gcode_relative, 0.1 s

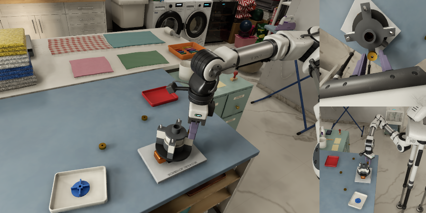R 552 143 142, 0 0 -100, 81 -59 0, 33. Base. Camera 189 476 582, 70 -40 -60, -45 -89 7

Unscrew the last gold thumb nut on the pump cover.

G91 G1 X0.0 Y0.0 Z0.0 A0.0 B0.0 C-12.1 S33.0
